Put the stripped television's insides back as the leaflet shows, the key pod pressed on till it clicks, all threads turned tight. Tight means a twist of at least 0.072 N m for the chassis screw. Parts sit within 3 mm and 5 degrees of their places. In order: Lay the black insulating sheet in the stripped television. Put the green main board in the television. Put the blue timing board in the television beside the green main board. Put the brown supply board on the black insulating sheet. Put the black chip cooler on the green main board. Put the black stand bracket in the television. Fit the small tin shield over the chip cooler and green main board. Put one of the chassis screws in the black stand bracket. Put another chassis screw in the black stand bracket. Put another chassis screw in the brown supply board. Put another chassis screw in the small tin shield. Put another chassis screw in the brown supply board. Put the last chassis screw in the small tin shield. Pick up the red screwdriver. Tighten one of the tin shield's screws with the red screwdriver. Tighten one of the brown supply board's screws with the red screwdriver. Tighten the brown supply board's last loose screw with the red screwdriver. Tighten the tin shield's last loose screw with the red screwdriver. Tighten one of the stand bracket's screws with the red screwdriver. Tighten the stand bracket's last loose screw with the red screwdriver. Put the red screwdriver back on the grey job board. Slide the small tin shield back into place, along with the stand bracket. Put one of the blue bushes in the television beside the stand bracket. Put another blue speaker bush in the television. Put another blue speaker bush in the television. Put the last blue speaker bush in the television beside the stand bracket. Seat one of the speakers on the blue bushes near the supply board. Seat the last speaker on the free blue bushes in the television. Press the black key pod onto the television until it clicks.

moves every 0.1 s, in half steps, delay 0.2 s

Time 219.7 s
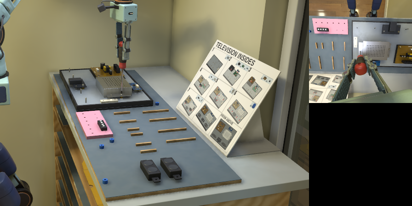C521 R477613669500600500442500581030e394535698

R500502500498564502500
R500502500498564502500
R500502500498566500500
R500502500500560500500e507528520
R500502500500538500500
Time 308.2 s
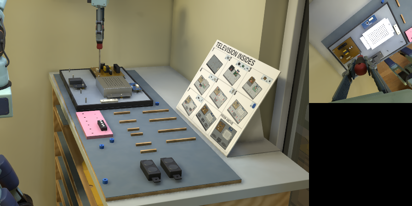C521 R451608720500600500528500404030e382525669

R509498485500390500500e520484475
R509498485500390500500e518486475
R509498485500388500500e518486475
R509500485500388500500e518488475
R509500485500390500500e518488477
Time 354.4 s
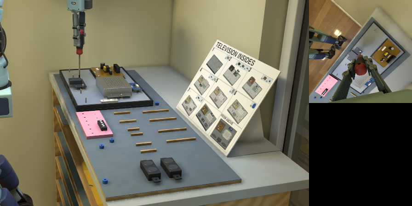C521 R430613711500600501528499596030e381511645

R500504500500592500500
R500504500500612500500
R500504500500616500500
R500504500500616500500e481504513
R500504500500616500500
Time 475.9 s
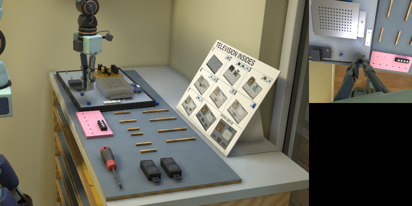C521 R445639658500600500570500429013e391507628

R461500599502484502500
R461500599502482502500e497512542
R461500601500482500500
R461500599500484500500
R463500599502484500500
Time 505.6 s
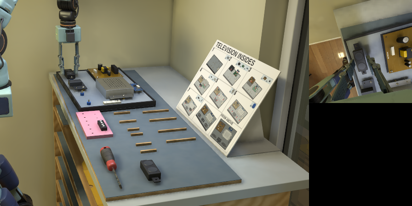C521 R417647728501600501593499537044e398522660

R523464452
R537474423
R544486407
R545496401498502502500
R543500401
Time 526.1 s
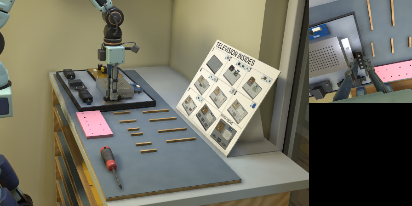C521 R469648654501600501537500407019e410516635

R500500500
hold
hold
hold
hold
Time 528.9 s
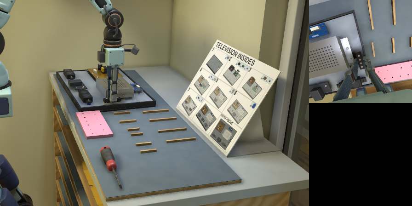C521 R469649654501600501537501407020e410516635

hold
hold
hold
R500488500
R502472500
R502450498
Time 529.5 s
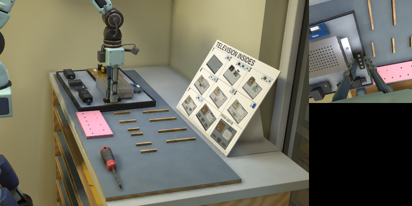C521 R469648654501600501537500407028e410515634

R504434494500500500508
R514424477
R525426454500500502521
R537442433
R545456421
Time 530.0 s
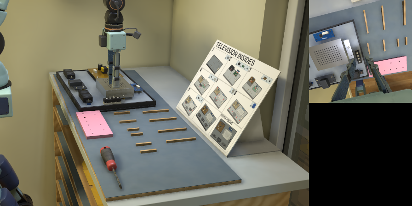C521 R472630648501600501537501407042e402510628

R541468425
R534476435
R523484456
R513492479
R505496492
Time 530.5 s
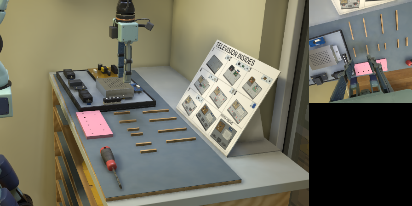C521 R482621630500600502537501407050e404510622

hold
hold
hold
hold
hold
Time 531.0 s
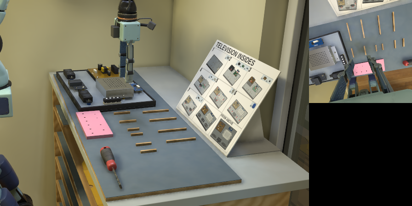C521 R482621629501600501537501407050e404510622

hold
hold
hold
hold
hold
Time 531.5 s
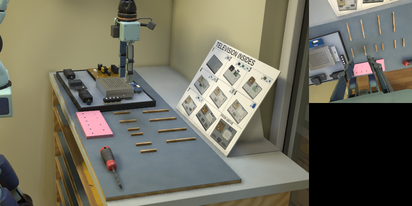C521 R482621629501600501537501407050e404510622

done
